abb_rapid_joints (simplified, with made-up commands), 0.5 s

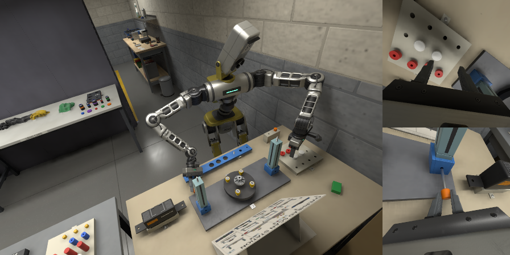R joints 75 75 -123 115 -9 -52 -103, 443 -387 802, 77 -21 -60, 16 -85 50, 20. L joints 94 46 -111 99 90 -71 -98, 454 220 864, 0 0 -100, 50 -86 0, 60. Torso joints 403. Base. Camera 1018 -411 1685, -78 10 -61, 25 95 -16
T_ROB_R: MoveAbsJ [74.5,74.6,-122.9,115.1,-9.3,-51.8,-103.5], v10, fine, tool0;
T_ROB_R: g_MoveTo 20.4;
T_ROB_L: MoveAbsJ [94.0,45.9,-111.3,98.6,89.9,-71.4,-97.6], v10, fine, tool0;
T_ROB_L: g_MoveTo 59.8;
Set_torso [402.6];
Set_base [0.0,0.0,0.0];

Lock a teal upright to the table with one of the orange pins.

T_ROB_R: MoveAbsJ [75.0,72.7,-122.2,113.2,-7.3,-51.3,-104.2], v30, fine, tool0;
T_ROB_R: g_MoveTo 8.9;
Set_base [-0.1,0.0,0.0];
